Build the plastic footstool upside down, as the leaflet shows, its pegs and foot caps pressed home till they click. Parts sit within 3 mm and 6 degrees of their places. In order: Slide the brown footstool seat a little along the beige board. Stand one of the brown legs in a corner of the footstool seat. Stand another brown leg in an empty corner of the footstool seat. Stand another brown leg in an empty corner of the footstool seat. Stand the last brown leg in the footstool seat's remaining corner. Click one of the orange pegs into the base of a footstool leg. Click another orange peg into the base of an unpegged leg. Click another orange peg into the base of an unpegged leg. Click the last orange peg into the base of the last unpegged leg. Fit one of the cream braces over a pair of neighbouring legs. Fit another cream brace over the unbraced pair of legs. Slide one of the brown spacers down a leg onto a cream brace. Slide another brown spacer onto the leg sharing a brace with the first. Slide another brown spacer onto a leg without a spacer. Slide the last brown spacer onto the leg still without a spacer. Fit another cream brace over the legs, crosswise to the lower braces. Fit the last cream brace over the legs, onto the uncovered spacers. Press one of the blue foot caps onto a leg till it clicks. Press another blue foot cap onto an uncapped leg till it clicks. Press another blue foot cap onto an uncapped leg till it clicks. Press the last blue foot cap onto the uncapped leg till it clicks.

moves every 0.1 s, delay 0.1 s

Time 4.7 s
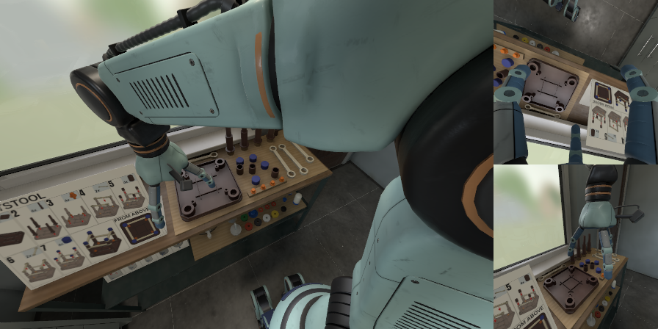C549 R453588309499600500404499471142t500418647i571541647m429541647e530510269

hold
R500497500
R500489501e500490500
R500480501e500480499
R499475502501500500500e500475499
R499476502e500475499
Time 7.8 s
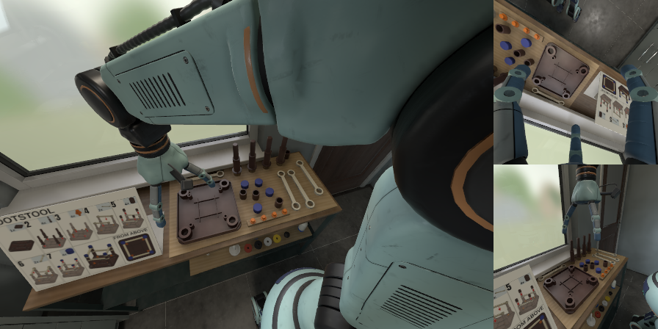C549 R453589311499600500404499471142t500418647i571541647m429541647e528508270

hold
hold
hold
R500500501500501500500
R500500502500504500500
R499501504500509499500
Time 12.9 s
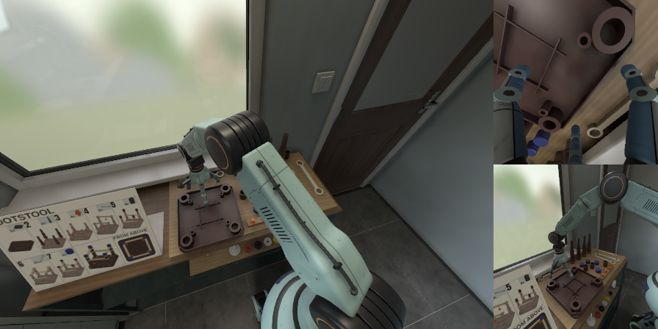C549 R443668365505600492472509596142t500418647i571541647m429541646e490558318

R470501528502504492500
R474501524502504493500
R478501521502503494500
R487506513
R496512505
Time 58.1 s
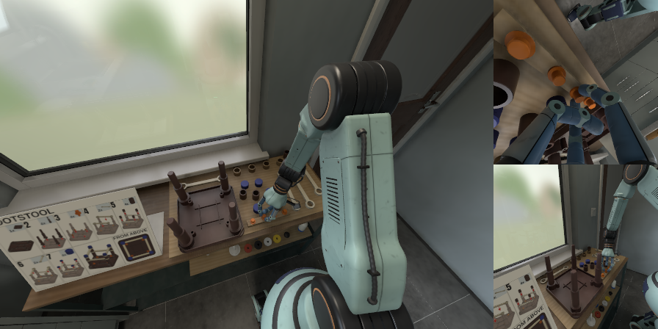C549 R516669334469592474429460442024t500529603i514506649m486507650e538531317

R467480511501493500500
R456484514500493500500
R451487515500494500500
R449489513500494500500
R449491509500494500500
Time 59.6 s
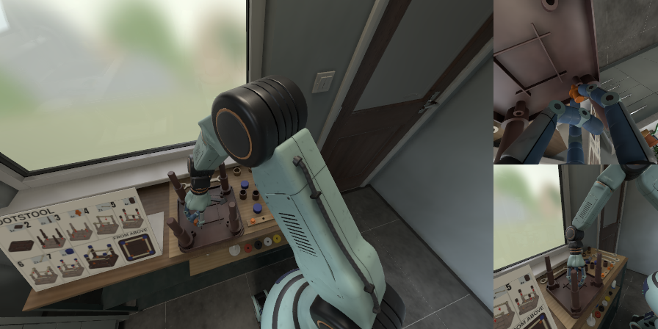C549 R444659319481593468453463420024t500529602i513505649m486507650e499534303

R491505492500497500500
R497502498
R500500500500500501500
hold
hold
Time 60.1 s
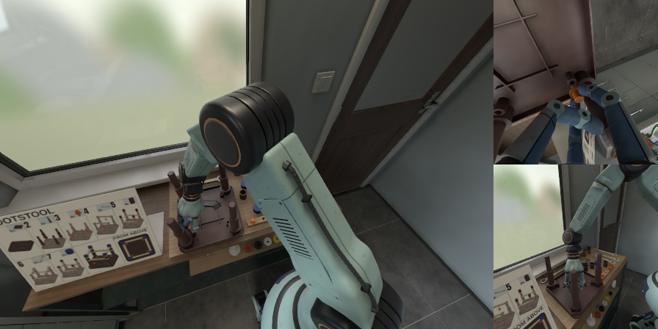C549 R442660317482593468455463419024t500529603i513505649m486507650e497535302

R500506499
R499511498
R499513498499500501500
R500512500
R501512500500500500500
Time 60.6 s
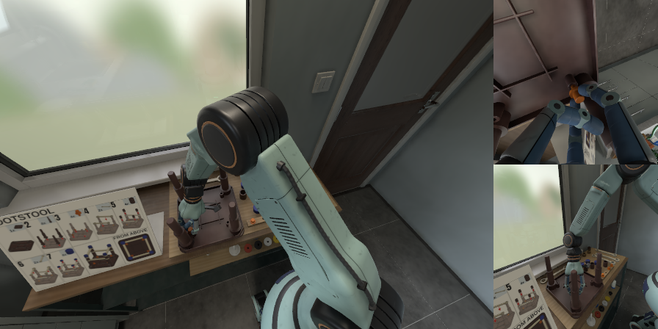C549 R441665316481592467456462419024t500529602i513505649m486507650e495538304

R500512500
R500510500
Ri495498498m506497498
Rm506498498
hold
R500504499
R500501499i494498498
R500497499
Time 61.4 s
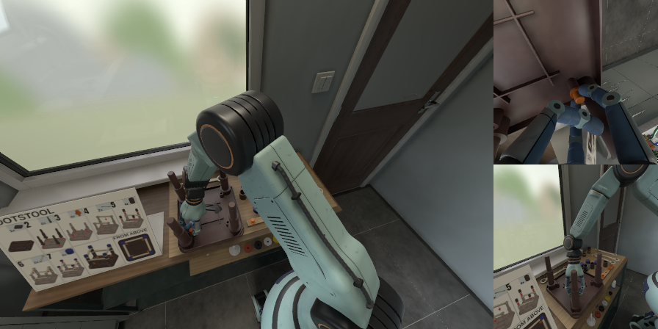C549 R441667317481592467456462419024t500529602i513506649m486508650e494539305

R500497499
hold
Ri494500498
hold
Ri505503500m495503500
hold
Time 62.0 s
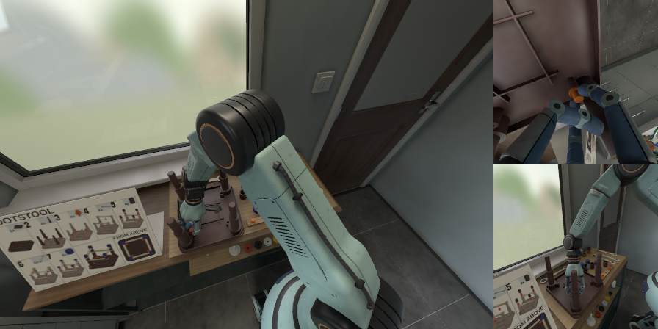C549 R442666316481593467456462419025t500529602i514505649m485507650e494538304

hold
Ri504503499m495503499
Ri504504499m496503499
Ri504504499m496503499
Ri504504499m496503499
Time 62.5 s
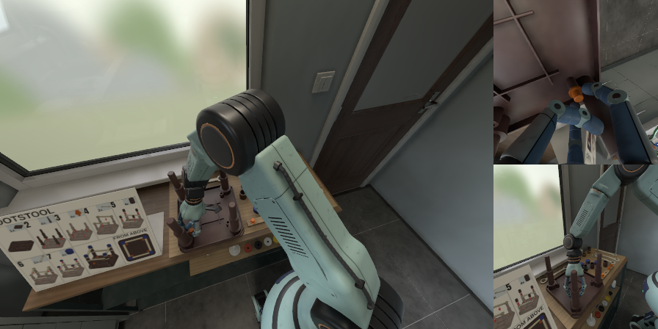C549 R442666316481593467456462419035t500529602i520510648m478512649e494538304

Ri505504499m497503499
Rm498502498
hold
Rm500500499
hold
hold
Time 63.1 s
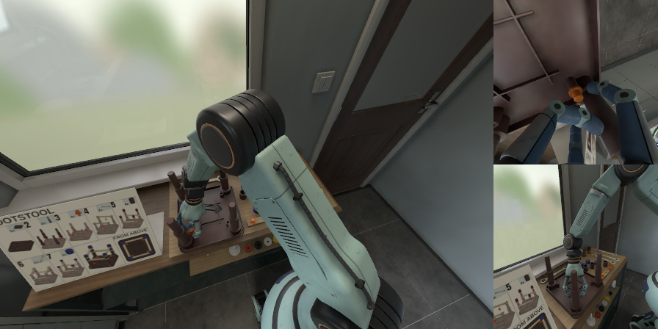C549 R442666316481593467456462419041t500529602i525514647m475514647e494538304

R501488501500501500500
R505477504500503500500
R519478515500507500500
R533483528499509500500
R540487535499510500500
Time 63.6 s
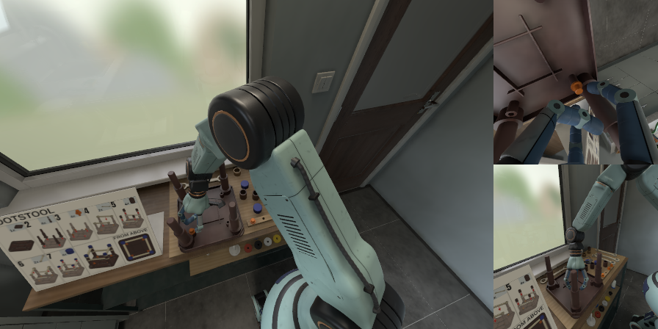C549 R449657323478592469448462423041t500529603i525514647m475514647e503532304

R541491536500509500500
R542494535500509499500
R543496532499509499500
R547500524499510500500
R551504514500510500500
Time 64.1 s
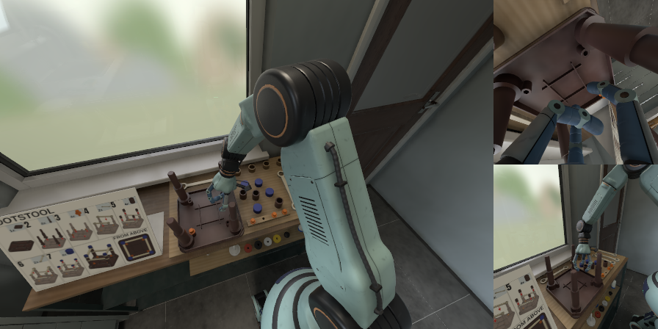C549 R473654341472592472436460435041t500529602i525514647m475514647e518529310

R551509500500510499500
R550513486500510499500
R545517477500510500500
R541518473500510500500
R530518477500509499500
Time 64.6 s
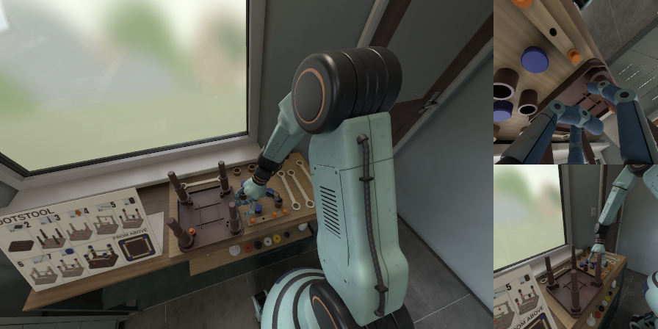C549 R499662334466592478424460449041t500529602i525514647m475514647e530526311

R519515485500507499500
R509509493499504499500
R502503498
hold
hold
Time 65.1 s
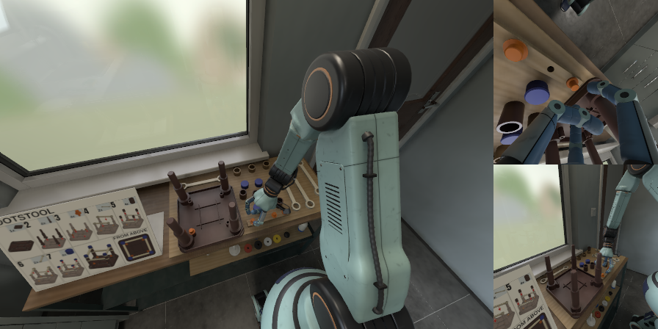C549 R505666330466592480421460454041t500529603i525514647m475514647e532527313

R500507500
R500515500501499500500
R500518500
R500516500
R500509500
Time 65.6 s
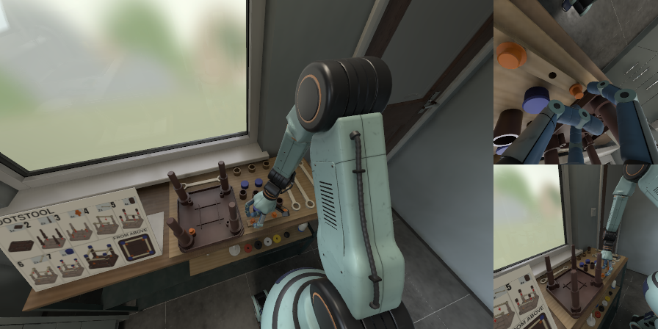C549 R505673330466592480421460453041t500529602i525514647m475514647e531532318

hold
R500500500
hold
Ri495497501m506497501
Rm505497501
hold
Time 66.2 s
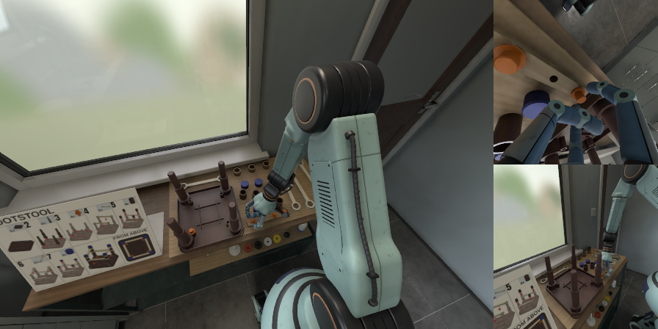C549 R504674330466592480421461453037t500529602i522513647m478512648e531532318

Ri495497501m505497501
Ri495497501m505497501
hold
Ri495497500m505497500
Ri494497499m506496499
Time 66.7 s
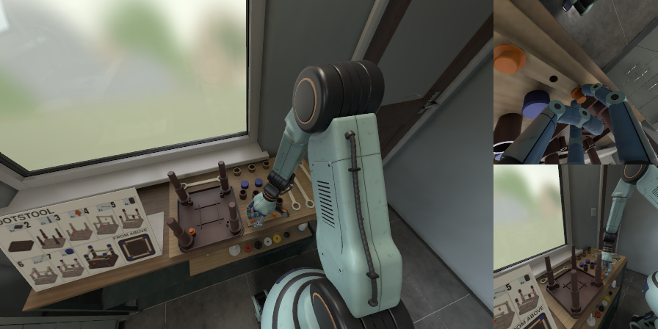C549 R504673330466592480421461453028t500529602i516509649m484509649e531532318

Ri494496499m507496498
Ri493497499m508496498
Rm508497498
Ri491497498
Rm508497497
R500499500
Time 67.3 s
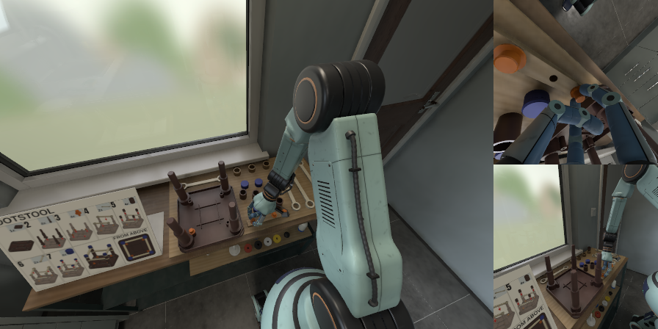C549 R504673330466592480421460453024t500529602i514507650m486507650e531532318

R500490500i492498497
R498478501500501500500
R487471507500505500500
R475470514500507500500
R465472519500508499500
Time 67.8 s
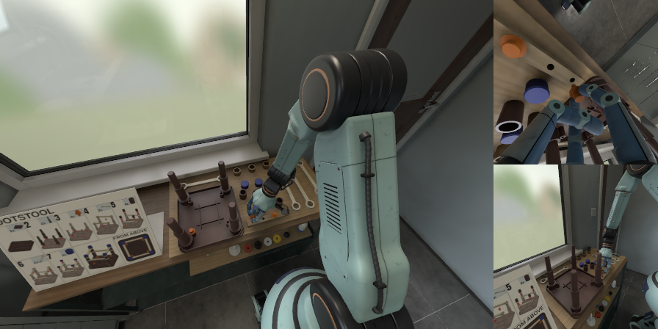C549 R501663332465592482419461457023t500529602i514506650m486505649e530525310

R458473522500509499500
R457476521500509500500
R456477520500509501500
R454479517500510500500
R451482514500510500500
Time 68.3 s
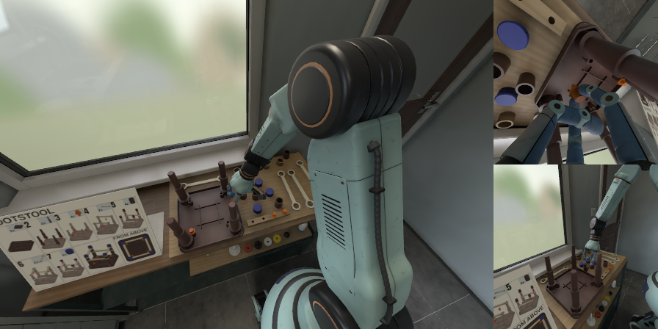C549 R477649343464592488412462471023t500529602i514506650m486505649e523522303

R449489511501511500500
R447497509501512500500
R447506507500512501500
R449515505500512501500
R452524504501513500500
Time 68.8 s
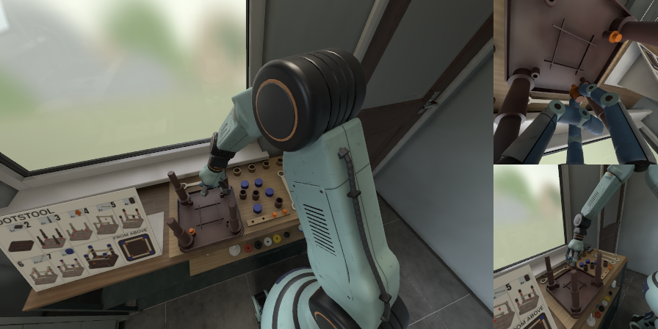C549 R449647348463593496408463490023t500529602i514506650m486505649e509528304

R458528503501512500500
R470527502500511500500
R485522502500509500500
R495513501501506501500
hold
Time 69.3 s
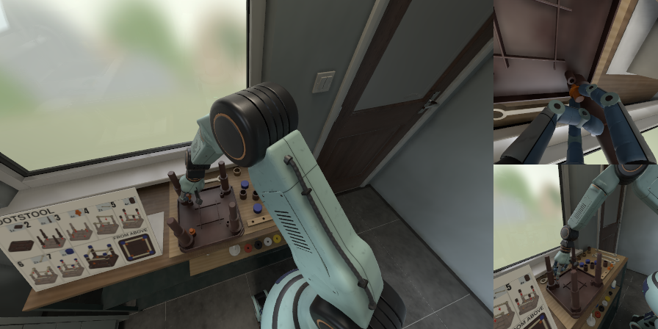C549 R432660350464593503407464509023t500529603i514506650m486505649e498538307

hold
hold
R499506500
R499511500499500499500
R499512500
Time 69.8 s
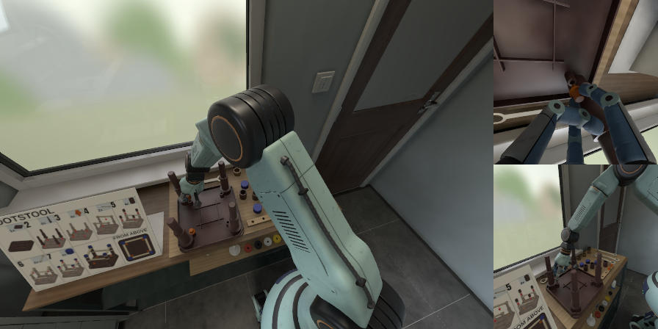C549 R432662350463593504408463509023t500529602i514506650m486505649e497539308

R500511500
R501513499
R500513500
R500511499m506498498
Ri494498498
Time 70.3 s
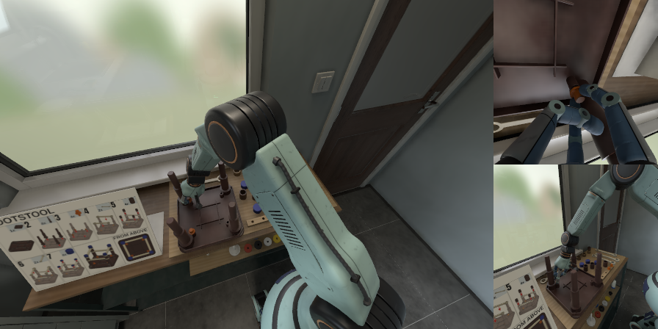C549 R432666350463593503408463509023t500529602i514507650m487506649e495542310

Ri494499498
hold
R499505500
R499502500
R500498499
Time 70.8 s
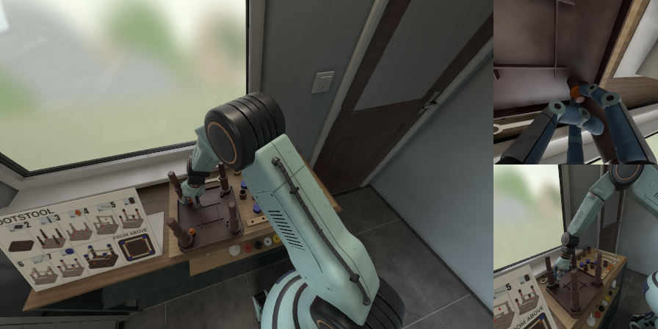C549 R432666350463593504408463509024t500529602i514507649m486506649e496542309

hold
R499499500
hold
R500499500
Rm506499498
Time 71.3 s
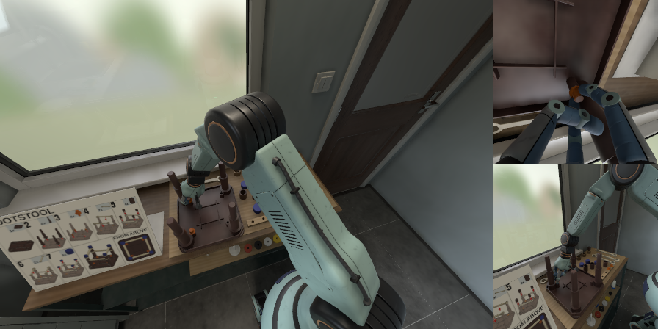C549 R432666350464593503407464509023t500529602i514506649m486505649e496541309

Rm505499498
Ri505503500m495503500
hold
hold
Ri504503499m496503499
Ri504503499m496504499
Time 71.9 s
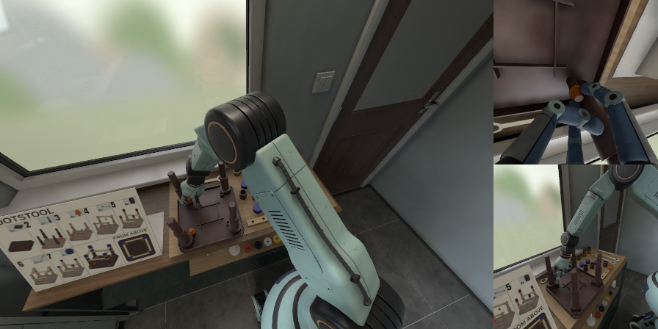C549 R432666350464593503407464509030t500529602i518509649m481508649e496541309

Ri504504499m496504499
Ri504504499m496504499
Ri504503499m496504499
Ri503502499
Ri502501499
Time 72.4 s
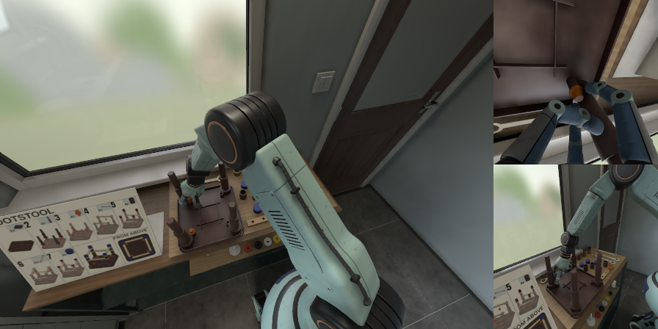C549 R432666350464593503407464509039t500529602i523513648m476513647e496541309

Rm500501499
hold
hold
R500488500500501500500
R500476500500504500500
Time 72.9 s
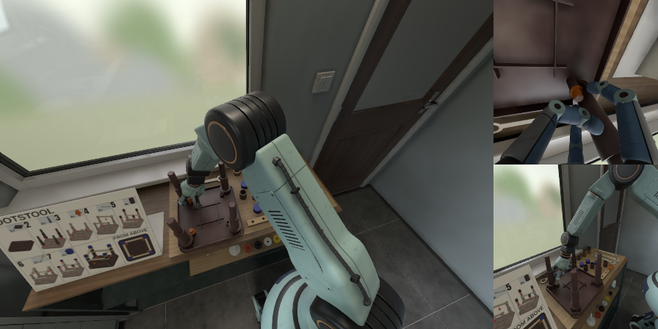C549 R432664350464593503407464510041t500529602i525514647m476514646e497540308

R502469499500510500500
R505468499500516500500
R508469500500519500500
R511471500500519500500
R514474499500519500500
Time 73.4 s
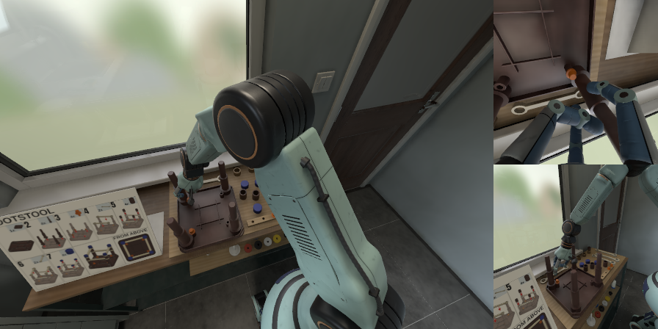C549 R435647350466593513414463535041t500529603i525514647m476514646e504528299

R517477499500519500500
R519480499500519500500
R521482499501520500500
R523485499501520499500
R524487499500519499500
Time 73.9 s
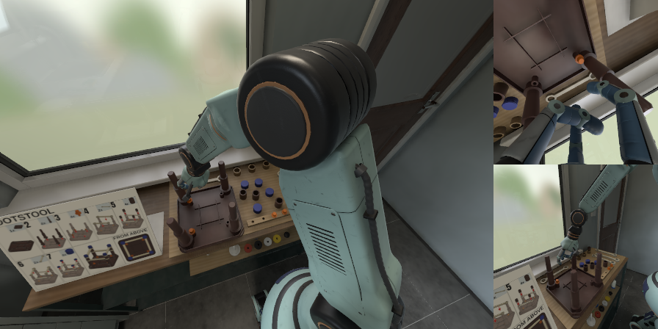C549 R446636350473593526433462564041t500529602i525514647m476514646e512520291

R525490500500519500500
R527493499500520500500
R528495498500520500500
R528496498500519500500
R529499498500519499500
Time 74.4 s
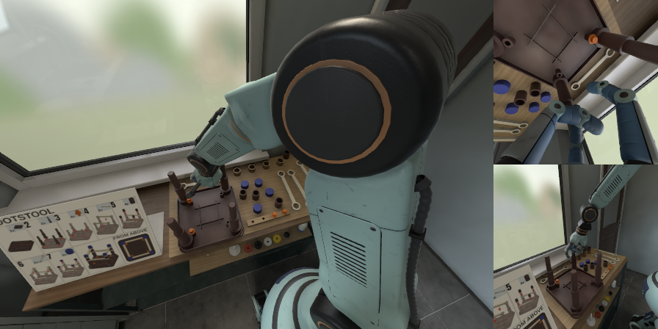C549 R462632349483592534460462583041t500529602i525514647m476514646e519515285

R529501497500519499500
R530503497500520500500
R530505497500520500500
R530507496500519499500
R530508495501519499500
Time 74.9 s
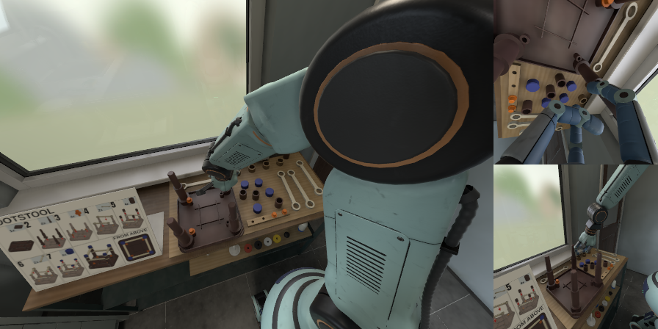C549 R479634348496593538492462592041t500529603i525514647m476514646e523513283

R529509495501519499500
R529510495500520500500
R528511495500519500500
R527512494500519499500
R527514494500519499500
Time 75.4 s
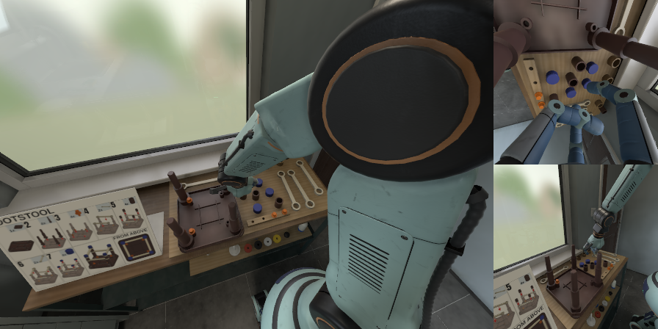C549 R495640345510592537526462589041t500529602i525514647m476514646e524513283

R527514494501519499500
R525514493501519499500
R524515493500520500500
R523515493500519500500
R522515493500519499500
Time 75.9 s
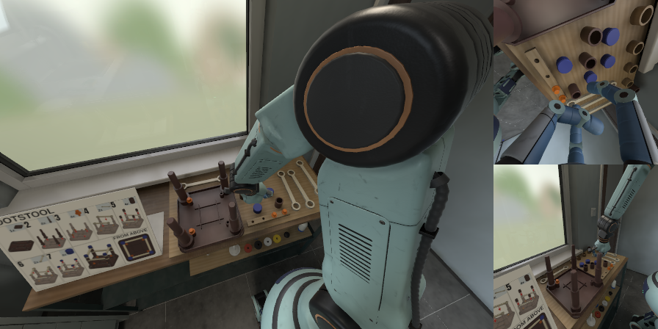C549 R509648341523592531556461573041t500529602i525514647m476514646e523515289

R520515493500519499500
R518515494500519500500
R516515494500519500500
R514515494500519499500
R513516495500519499500
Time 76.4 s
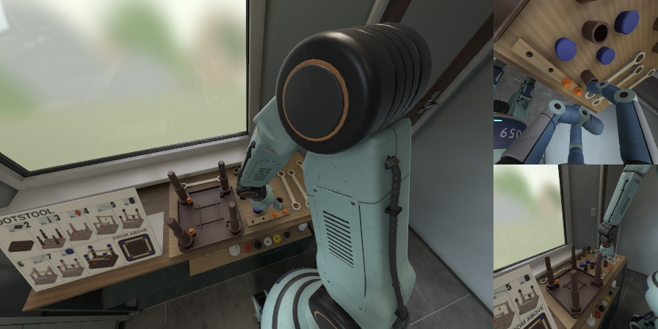C549 R519657337533592521578461548041t500529602i525514647m476514646e520520296

R511516496500519499500
R508515498501518500500
R505514499501517500500
R503511499500515500500
R501508499500510500500
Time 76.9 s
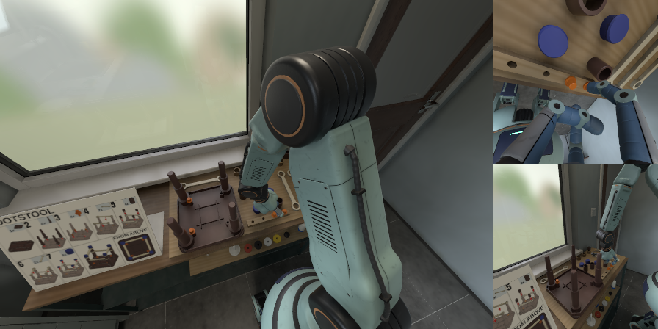C549 R523665336539592509590460520041t500529603i525514647m476514646e517526305

R500505499500505500500
hold
hold
R500499501500500500500
hold
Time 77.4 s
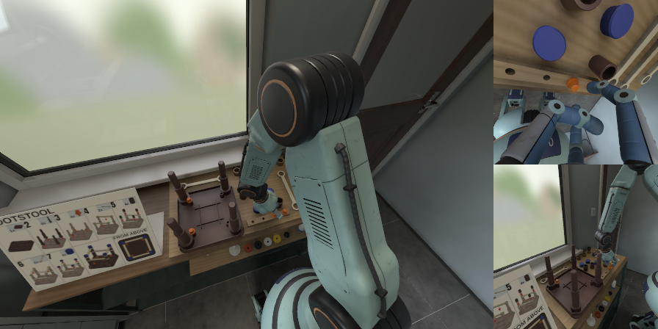C549 R523666336539592507590460516041t500529602i525514647m476514646e516527306

R500500500
R500501499
R501508499
R501515499
R500518500
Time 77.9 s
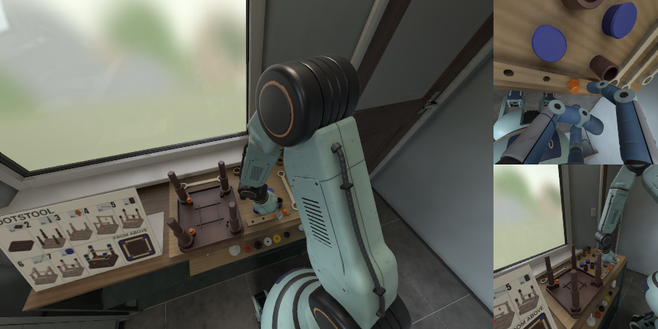C549 R524669335539592507590460516041t500529602i525514647m476514646e515529309

R500516500
R500509500
R500503500500500500500
hold
hold
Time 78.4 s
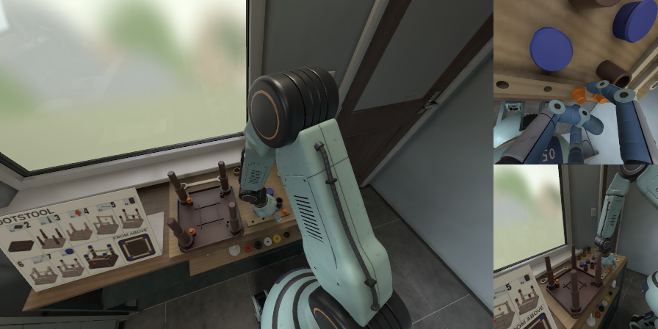C549 R524674336539592507590460516041t500529602i525514647m476514646e513533312

Ri495497501m504497501
hold
Rm504497501
Ri495498501m505497501
Ri495498501m505497501
Ri495497501m505497501
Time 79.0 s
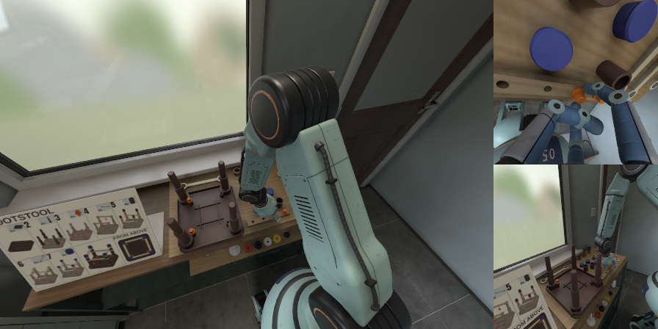C549 R524674336539592507590460516032t500529603i518511649m482510648e513533312

Ri495497500m505497500
Ri494496499m506497499
Ri493496498m507496499
Ri493496498
Ri492496498m507497499
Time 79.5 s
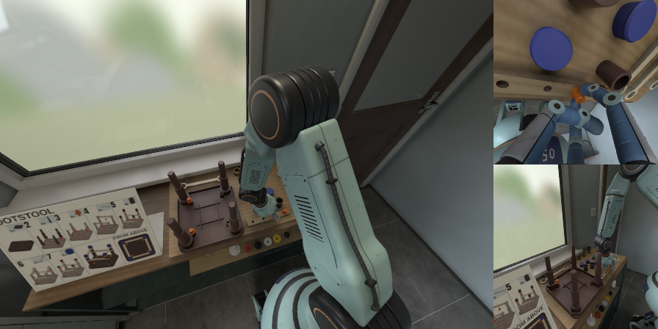C549 R524674336539592507590460516025t500529602i514508649m485507649e513532312

Rm509497497
R500499500
R500490500
R498481501i492498497m508498497
R487477506500501500500
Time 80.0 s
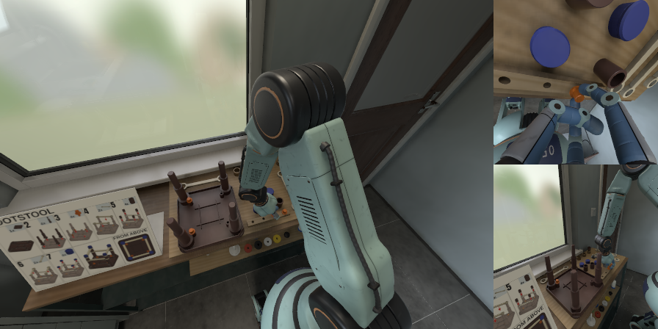C549 R523669336539592507590460516024t500529602i514506650m486506650e515529308

R474478511500502500500
R462482512499503500500
R455488510499503500500
R451490508500502500500
R451491505500502500500
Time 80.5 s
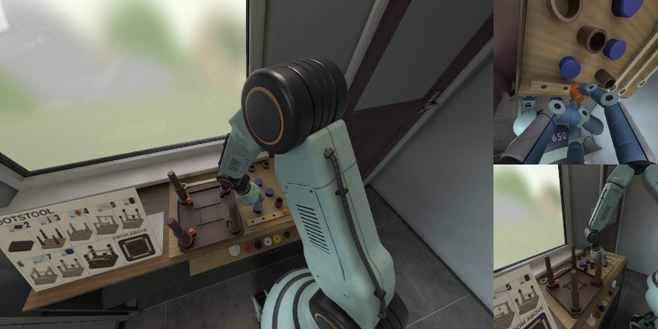C549 R502660341539592505591460512024t500529603i514506650m486506650e509528303

R451492501500502500500
R449492497500503500500
R451493490500504501500
R456496483499505501500
R471503472499508501500
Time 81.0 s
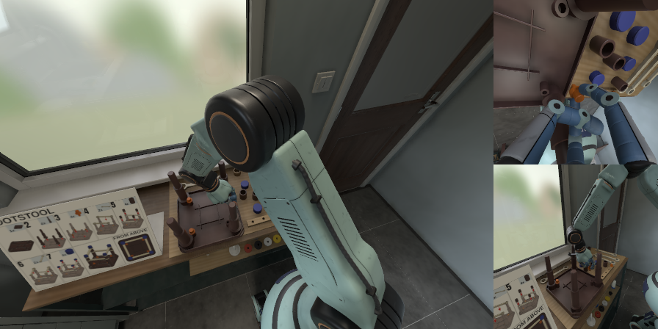C549 R476656337540592502592460506024t500529602i514506650m486506650e497533300

R487510466499511501500
R499511474499511501500
R504509487499509501500
R503506496499505501500
hold
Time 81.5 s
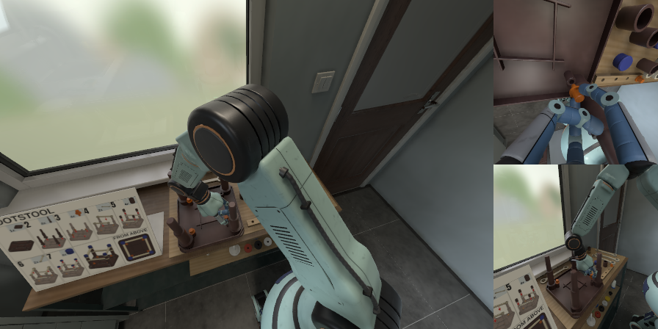C549 R473660325538592494592462492024t500529602i514506650m486506650e494534298

hold
hold
R501504500502500501500
R502508499503500502500
R501511499
R500512500
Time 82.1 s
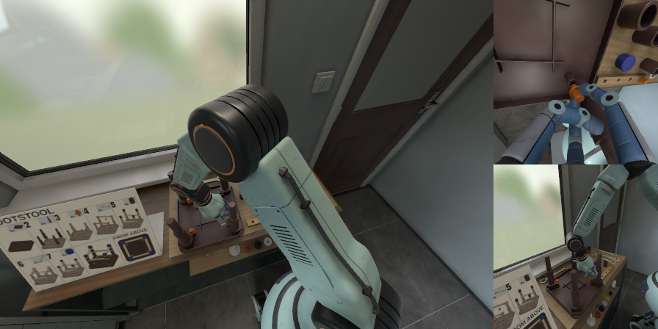C549 R474663325536593496593463491024t500529602i514506650m486506650e494535299

R500514500
R500513500
R500510500i495498498m505498498
hold
hold
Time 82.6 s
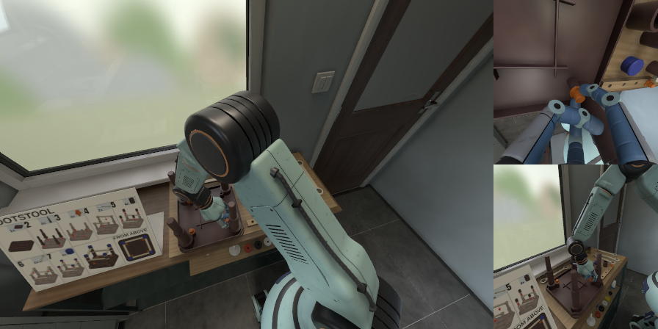C549 R473667325537593497593463491024t500529602i514507649m487507649e492537300

R501501500
R501498500
R501498500
hold
hold
Ri505503500m495503500
